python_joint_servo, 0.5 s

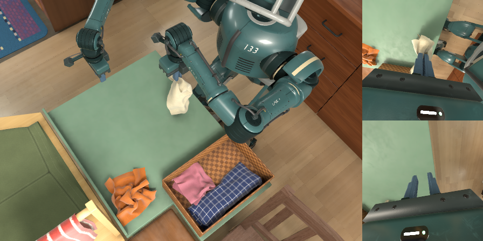R joints 107 45 -106 86 -77 88 40, 518 -257 112, 0 0 -100, 0 -100 0, 25. L joints 109 9 -78 98 112 -101 4, 337 -37 224, -2 0 -100, -100 0 2, 3. Torso joints 249. Base. Camera 734 437 1212, -28 -31 -91, -79 61 4
right.servo_j([1.876, 0.779, -1.850, 1.504, -1.351, 1.529, 0.695])
right.gripper.move(0.025)
left.servo_j([1.901, 0.151, -1.365, 1.718, 1.955, -1.763, 0.073])
left.gripper.move(0.003)
torso.move(0.249)
base.move(0.000, 0.000, 0.000)

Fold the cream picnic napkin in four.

left.servo_j([1.866, 0.151, -1.393, 1.671, 1.906, -1.755, 0.012])
left.gripper.move(0.005)
